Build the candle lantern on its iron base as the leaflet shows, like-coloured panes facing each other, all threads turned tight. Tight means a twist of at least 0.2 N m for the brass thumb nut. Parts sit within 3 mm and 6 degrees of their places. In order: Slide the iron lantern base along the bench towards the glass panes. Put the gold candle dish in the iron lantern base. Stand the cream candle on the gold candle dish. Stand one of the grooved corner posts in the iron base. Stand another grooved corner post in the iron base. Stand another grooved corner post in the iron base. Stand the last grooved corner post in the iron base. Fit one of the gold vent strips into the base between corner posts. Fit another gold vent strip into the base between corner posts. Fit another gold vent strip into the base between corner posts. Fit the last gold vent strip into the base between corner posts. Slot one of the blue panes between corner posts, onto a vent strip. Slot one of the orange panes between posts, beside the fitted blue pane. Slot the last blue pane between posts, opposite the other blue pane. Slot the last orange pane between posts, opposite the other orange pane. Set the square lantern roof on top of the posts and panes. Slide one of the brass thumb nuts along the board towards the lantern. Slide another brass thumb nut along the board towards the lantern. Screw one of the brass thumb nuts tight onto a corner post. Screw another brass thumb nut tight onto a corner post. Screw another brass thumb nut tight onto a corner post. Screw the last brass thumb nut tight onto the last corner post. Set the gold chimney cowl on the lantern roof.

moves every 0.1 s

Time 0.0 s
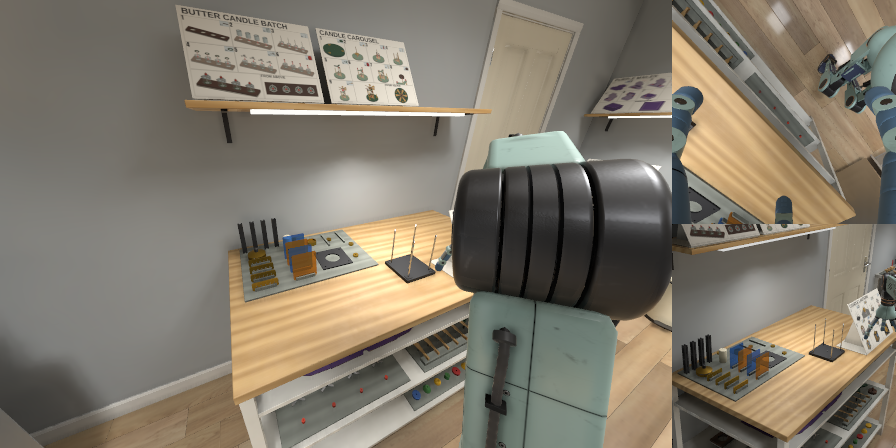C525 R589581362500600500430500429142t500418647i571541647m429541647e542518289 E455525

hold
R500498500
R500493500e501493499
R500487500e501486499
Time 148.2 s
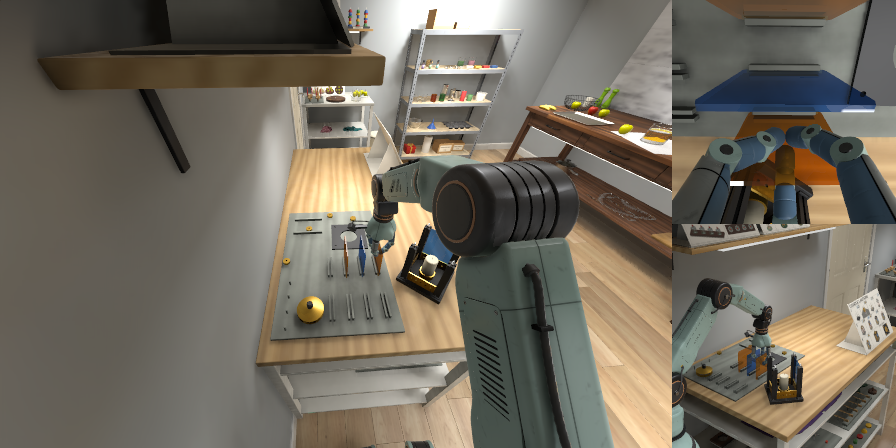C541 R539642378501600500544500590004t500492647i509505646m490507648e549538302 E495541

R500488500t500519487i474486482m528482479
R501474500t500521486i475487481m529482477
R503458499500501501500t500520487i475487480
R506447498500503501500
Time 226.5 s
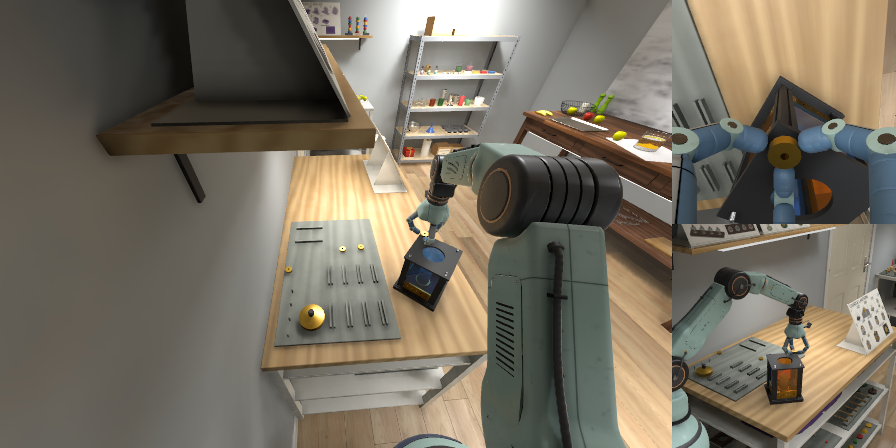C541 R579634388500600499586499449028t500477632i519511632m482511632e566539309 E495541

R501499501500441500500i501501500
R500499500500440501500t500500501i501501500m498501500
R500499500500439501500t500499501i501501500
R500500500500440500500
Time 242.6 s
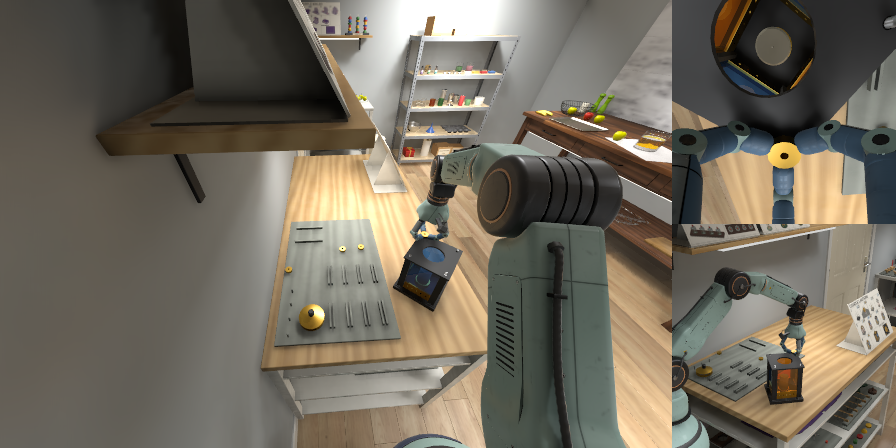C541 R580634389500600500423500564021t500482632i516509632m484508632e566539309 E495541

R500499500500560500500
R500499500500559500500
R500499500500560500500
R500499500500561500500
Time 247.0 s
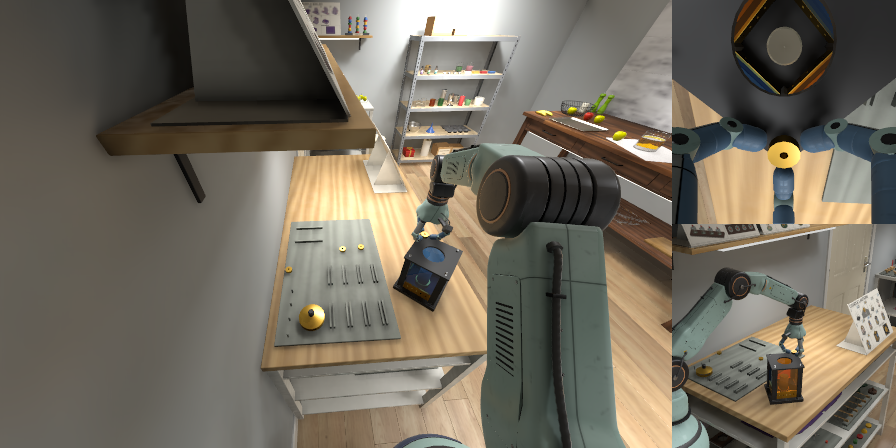C541 R580634389500600499404500529031t500476632i520512632m480511632e567539309 E495541

R500500500500444500500
R500500500500444500500
R500500500500444500500
R500500500500444500500
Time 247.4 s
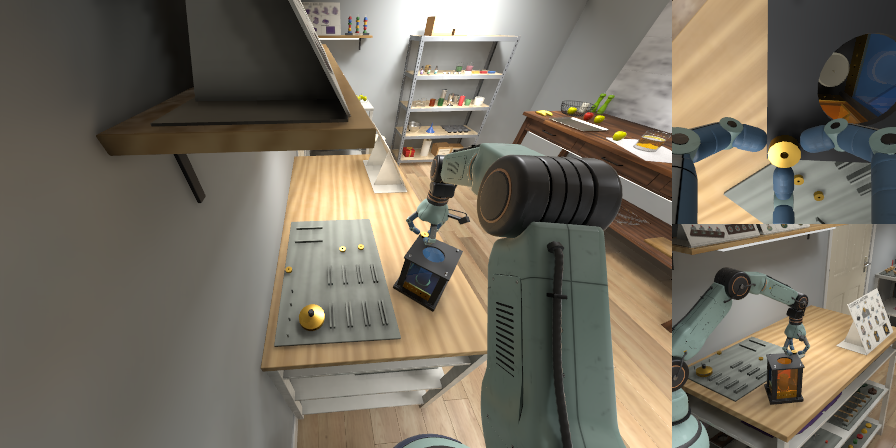C541 R580634389500600500414500449031t500476632i520512632m480511632e566539309 E495541

R500500500500445500500t500505500i496498500m504498500
R500500500500444500500
R500500500500456500500t500505500m504498500
R500500500500479500500t500504500i496498500m504498500
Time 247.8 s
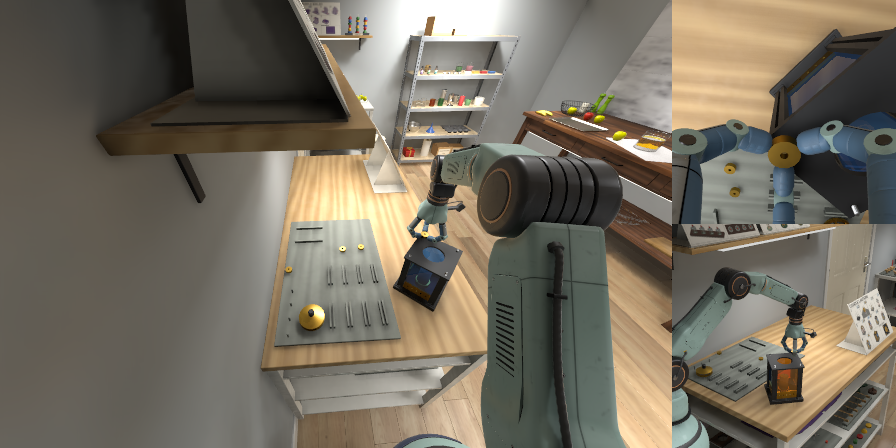C541 R580634389500600500467500406024t500481633i517511632m483510633e566539309 E495541

R500500500500494500500t500501499i498498499m503499499
Rt500506495i491493493m510495493
Rt500510492i485490488m516491488
R500500500500514500500t500512492i483489487m517491487
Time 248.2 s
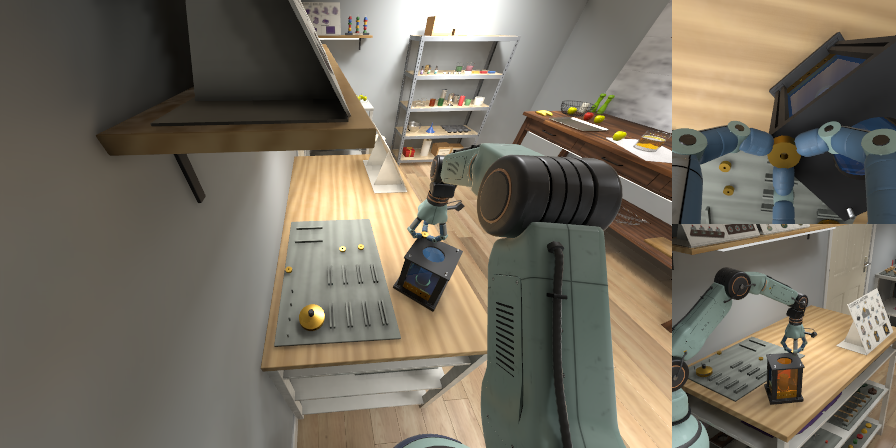C541 R580635389500600500467500406020t500482631i515510631m485509631e566539309 E495541

R500499500500538500500i484490488
R500499500500554500500
R501499500500560500500
R501499500500560500500
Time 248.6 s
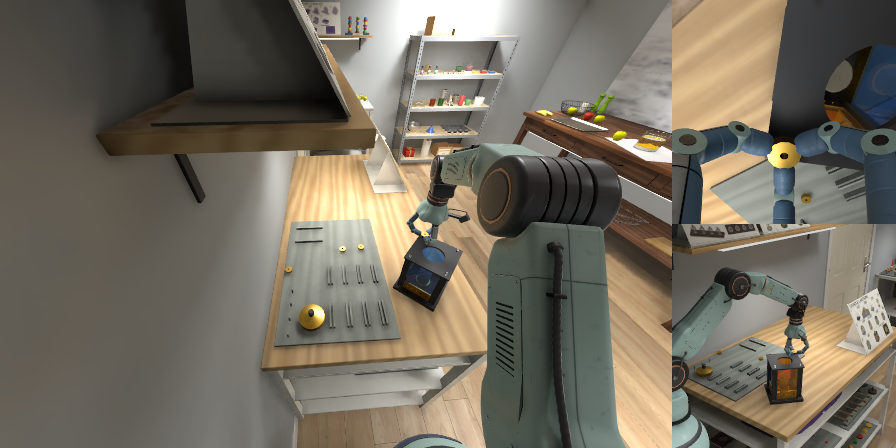C541 R580635389500600499409500458019t500482631i515509631m485509631e567539309 E495541

R500499500500560500500
R500499500500559500500
R500499500500561500500
R500499500500559500500
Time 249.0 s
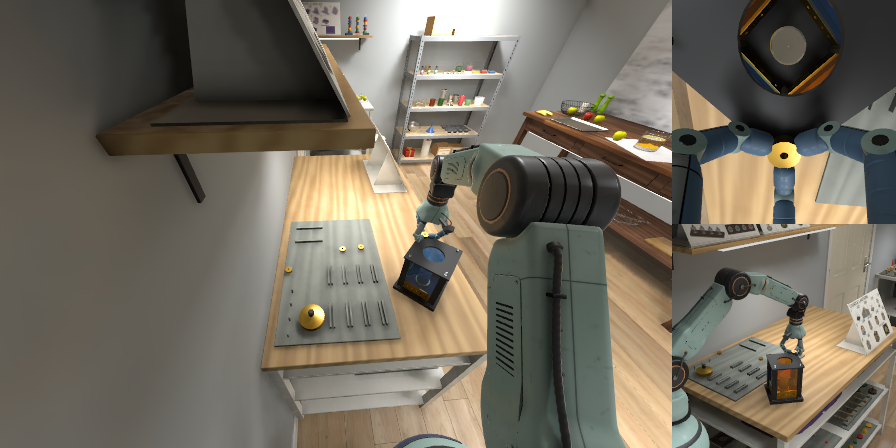C541 R580635389500600499410500545019t500482631i516509631m485509631e567539309 E495541

R500499500500560500500
R500499500500560500500
R500499500500560500500
R500499500500561500500
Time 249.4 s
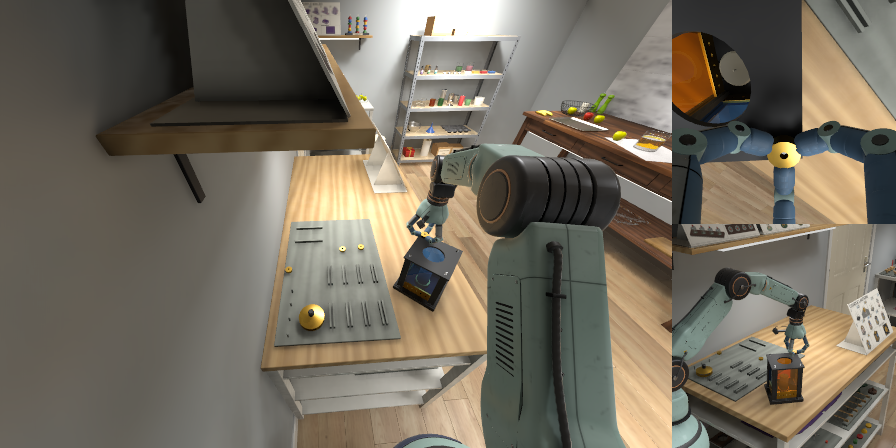C541 R580635389500600499478501598019t500482631i516509631m485509631e567539309 E495541

R500499500500561499500
R500498500500561499500
R499498500501560500500
R499499500501554500500
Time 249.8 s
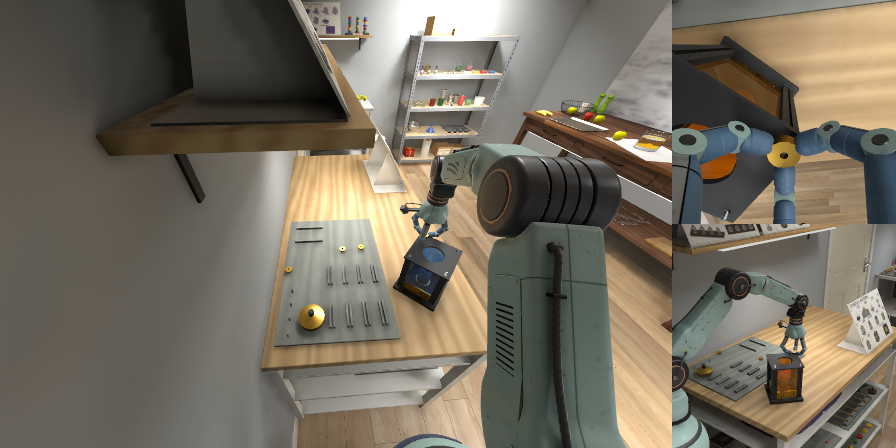C541 R580635388500600499563500578019t500482631i516509631m486509631e566539309 E495541

R500499500500546500500
R500498501500538500500m514489489
R500498501500536500500
R500499500500536500500
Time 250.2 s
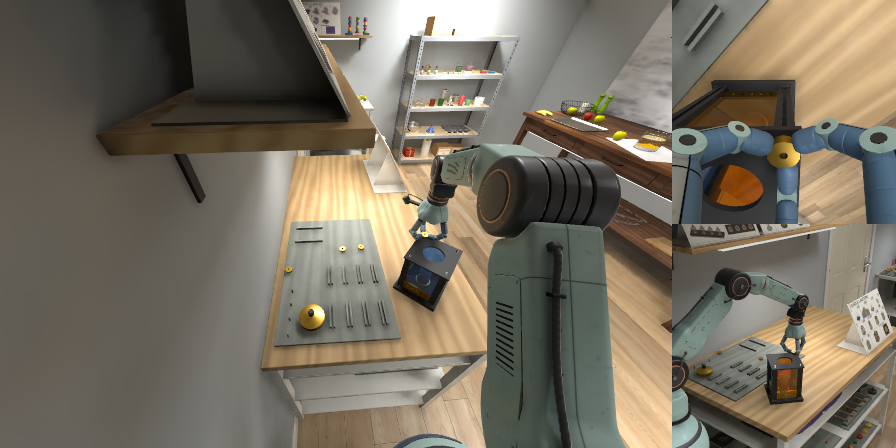C541 R580635389500600499595501530019t500482631i517506631m487511631e567540309 E495541

R500499500500536499500i483495489m513487488
R500498500500528499500
R500498501501514500500i482496488m512485488
hold
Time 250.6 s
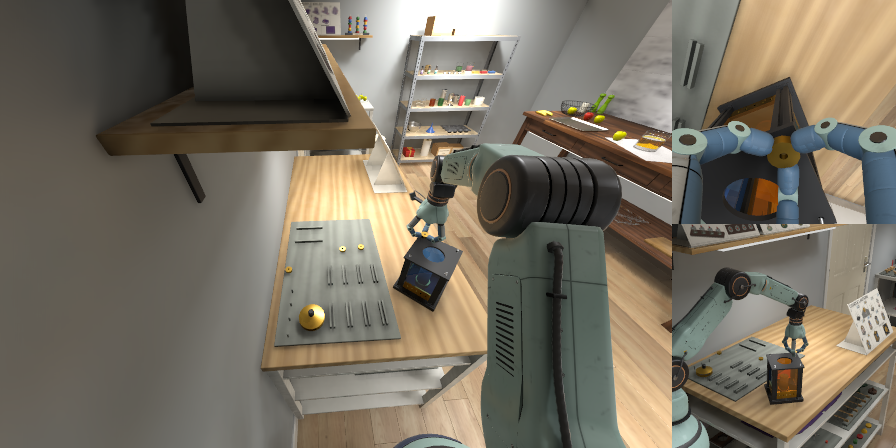C541 R580635389500600500600500499019t500482631i517505631m487512631e567539309 E495541

Ri481497489m511484488
hold
R500499500500507500500
R500499500500519500500
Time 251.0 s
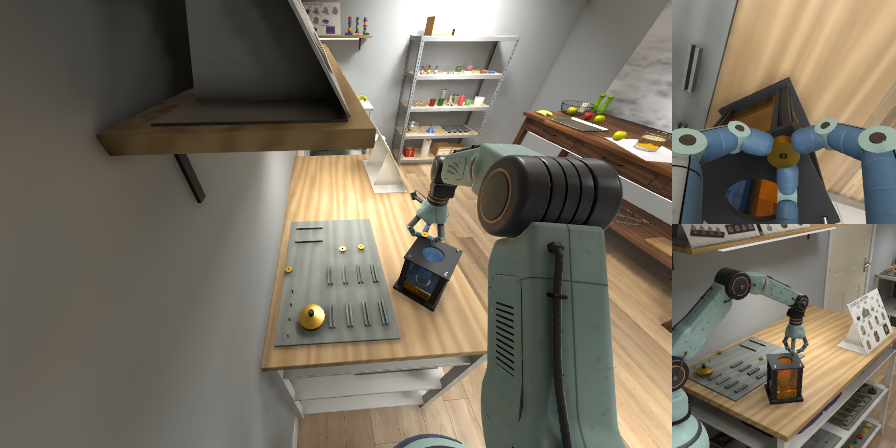C541 R580635389500600500600500492019t500482631i516506631m487511631e567539309 E495541

R500499500500527500500i481498488m511483488
R500499500500530500500
R500499500500530500500
R500499500500530500500
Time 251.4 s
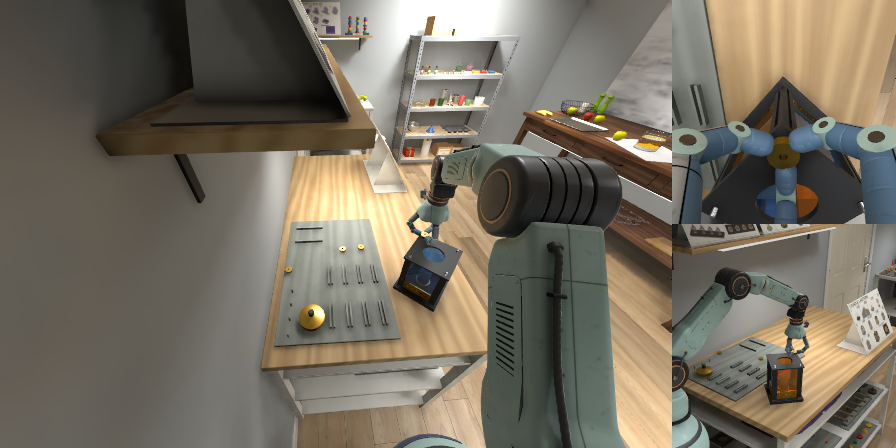C541 R580635389500600500587500451019t500482631i517504631m485511632e567539309 E495541

R500499500500524499500i480502488m512483487
hold
R499498499500503500500i479504488m510480487
hold
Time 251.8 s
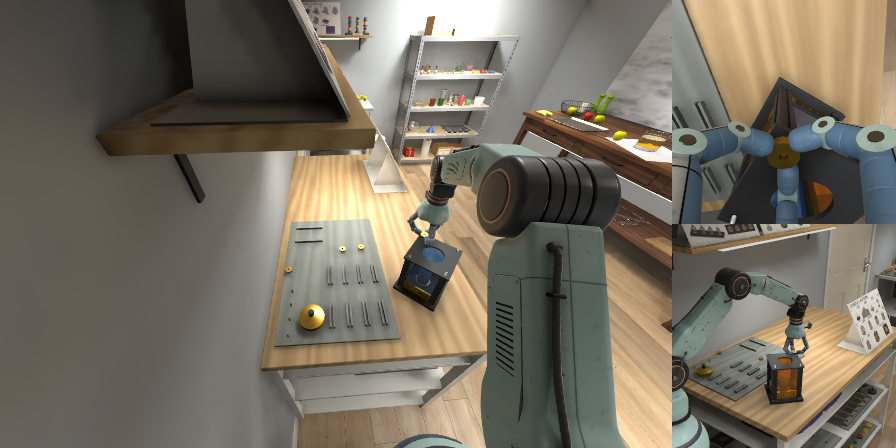C541 R580635389500600499579499438019t500482631i516504631m486512631e566539309 E495541

hold
R499498500t500506497i490499495m507490494
R499497500t500501500i501497500m501500500
Rt500498500i503498500m499501500
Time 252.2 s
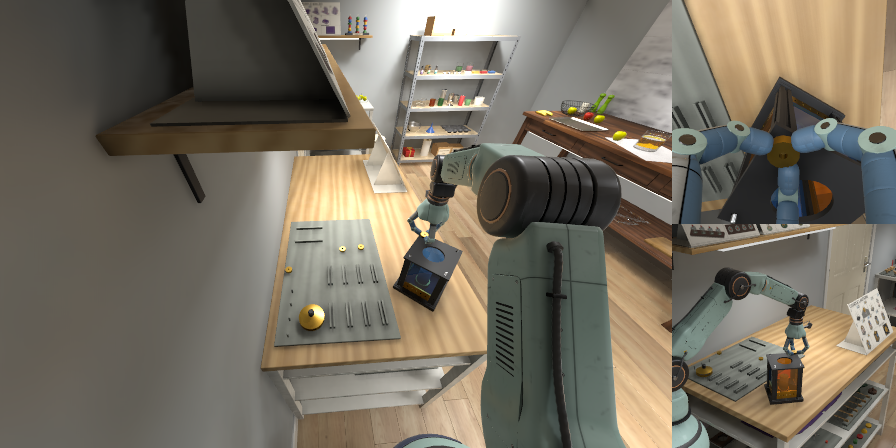C541 R580634389500600499579500438022t500481632i517505632m486513632e567539309 E495541

R499496500t500496499i504500499m496501499
R497488501500497500500t500494500i505503499m494501499
R494482503500491500500t500498500i501503500m498498500
R484489508500478500500t500495501i504506501m494501501
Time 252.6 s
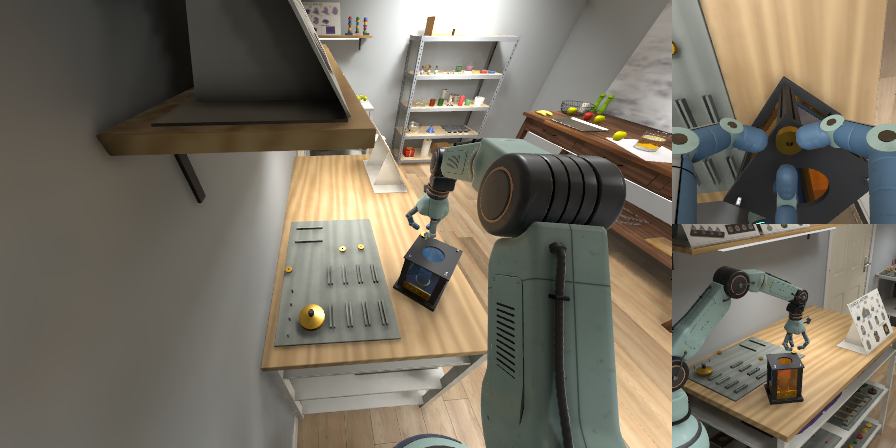C541 R578629390500600500585500447030t500477632i521508632m481513632e566538308 E496541

R474501512500466500500i502505501m496500501
R470510515500460500500i502504501
R469514515500459500500i501503500m498500500
R470517514500459500500
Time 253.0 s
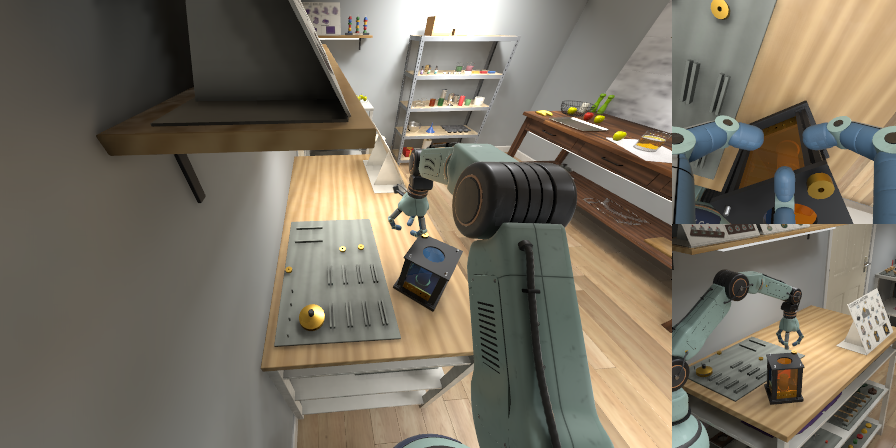C541 R565633396501600500600499503037t500473632i523513633m477514633e561543313 E495541

R470517514500459500500
R469519515500458501500
R469521515500458501500
R470522515500459500500
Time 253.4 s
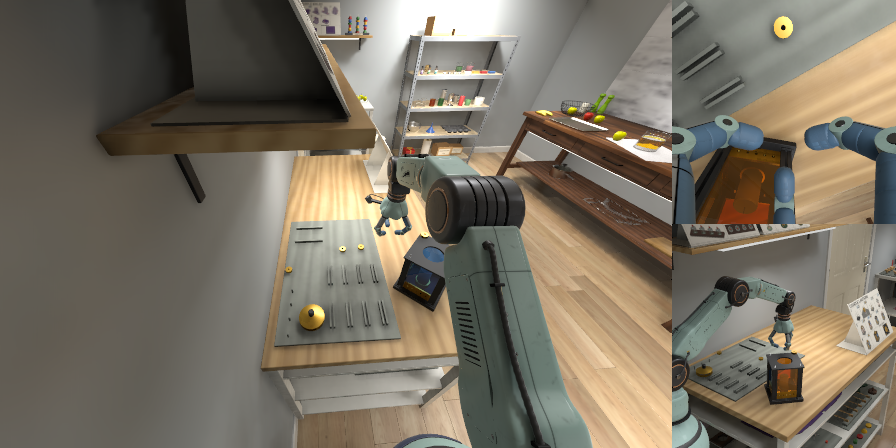C541 R551642402500600499579500561038t500473632i523513632m477514632e555551319 E495541

R469523515501458500500
R469524515501458501500
R470525515500459500500
R471527514500460500500
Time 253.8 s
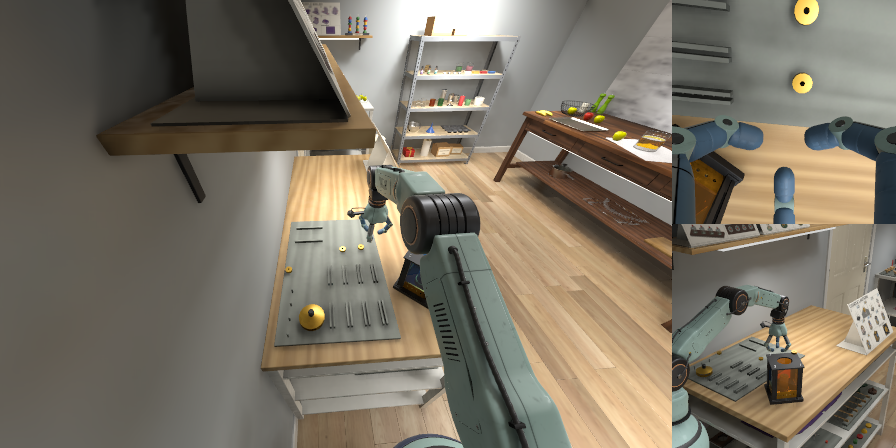C541 R538653409501600499528501596038t500473632i523513632m477514632e548564325 E495541

R473529513501462500500
R481526509501473500500
R488521505500484501500
R495511503500494501500
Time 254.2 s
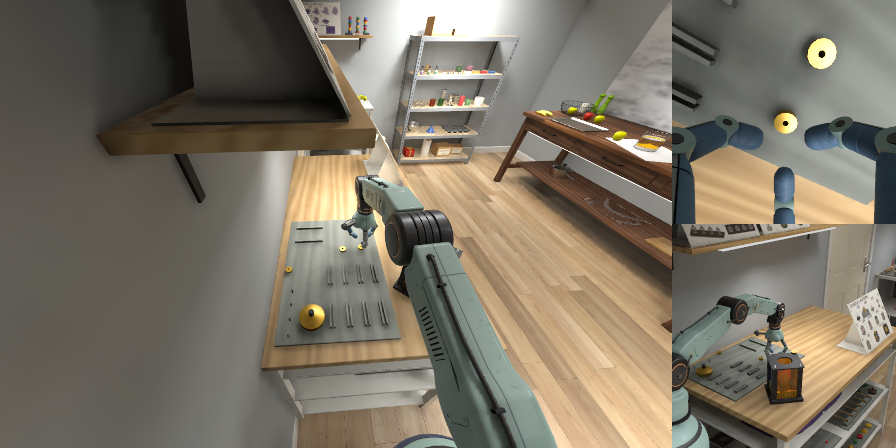C541 R531663412500600499493501600038t500473632i523513632m477514632e544576329 E495541

hold
R501500500501500500500
hold
hold
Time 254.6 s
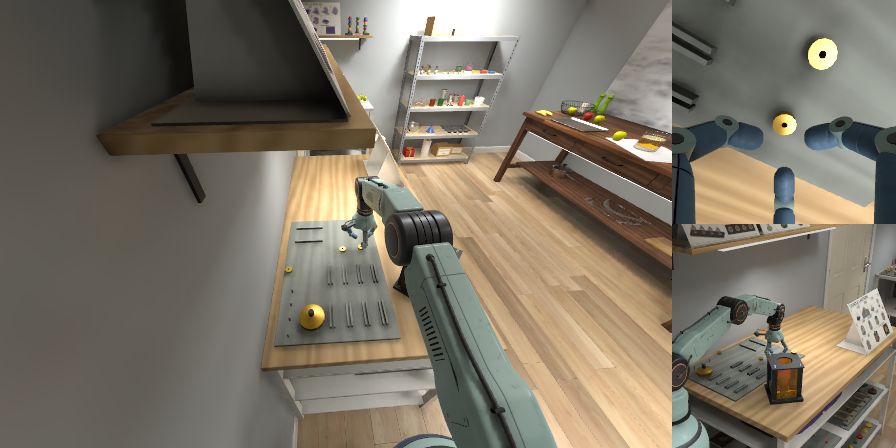C541 R531663412500600500492500600038t500473632i523513632m477514632e544576330 E495541

R500507500
R499515500t500506500i496498500m504497500
R499521500
R500523501i496498500
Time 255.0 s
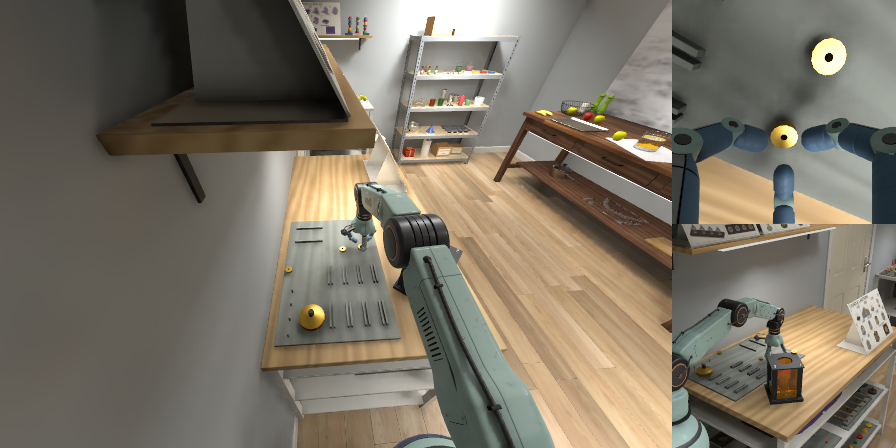C541 R530670412500600500493500600030t500478632i520512632m480511632e543579330 E495541

R500520501t500503500i496498500m504498500
R500515500t500502500i496498500m504498500
R500508500t500503500i496497500m504498500
Rt500498500i496497500m502499500
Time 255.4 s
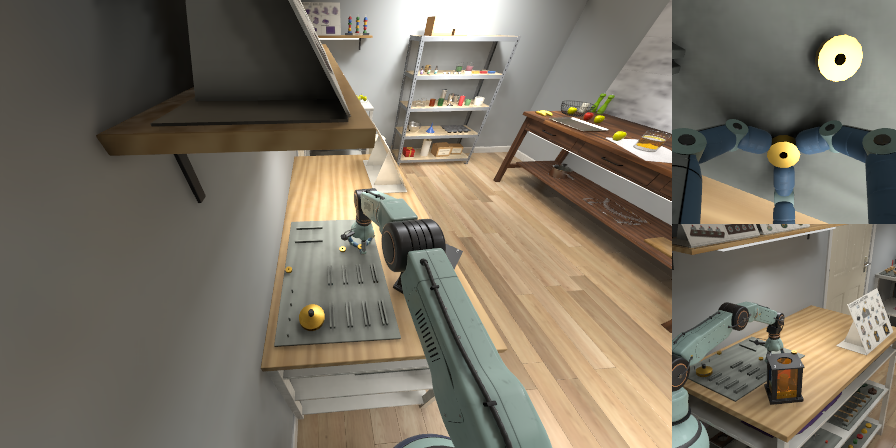C541 R531675412500600500493500600023t500480633i517510633m483510633e543583331 E495541

Rt500499500i500499500m501500500
R500499499t500502498i496498497m505497497
R501489499t500506497i492496495m508495495
R501476499500499500500t500507496i491495494m509495494
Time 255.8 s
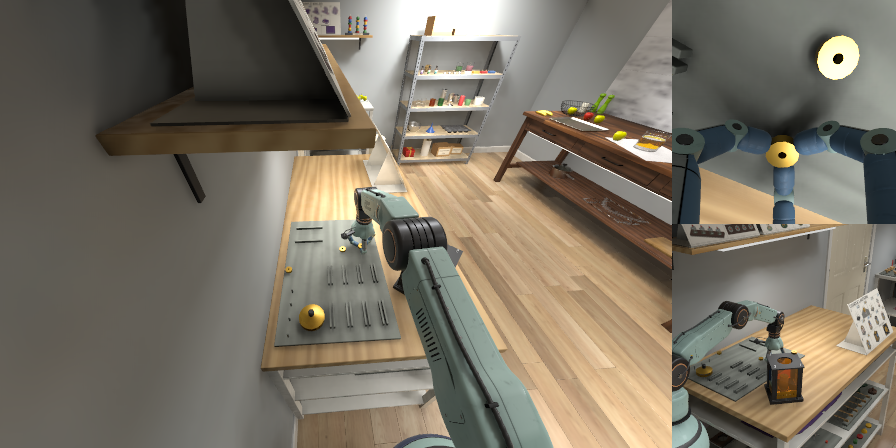C541 R531672412500600500492500600021t500480632i515508632m484509632e543582331 E495541

R504461498500496500500
R508451496500491500500
R515447491499483500500t500506497i492496495m509495494
R523448485499475500500t500507497i491495495m510494494
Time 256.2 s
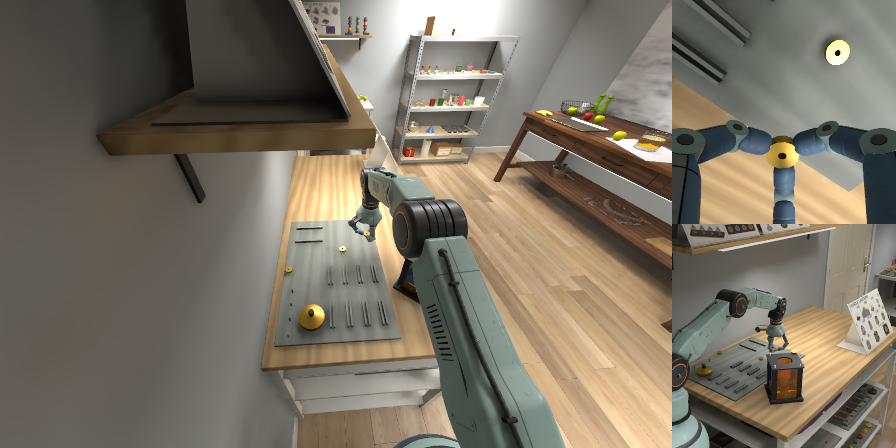C541 R536651409500600500474500596020t500480632i515508631m485509632e546568327 E495541

R530454481499468500500
R535460479499462500500
R537469478499460500500
R537475478500460499500
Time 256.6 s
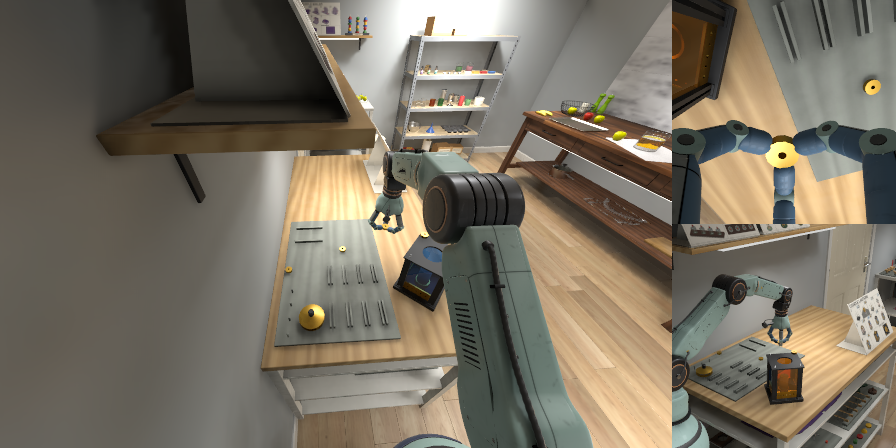C541 R551635400499600500426499567020t500481632i515508632m485509632e553550318 E495541

R538480478500459499500
R537484477499460499500
R537488478499460500500
R537491478499459500500
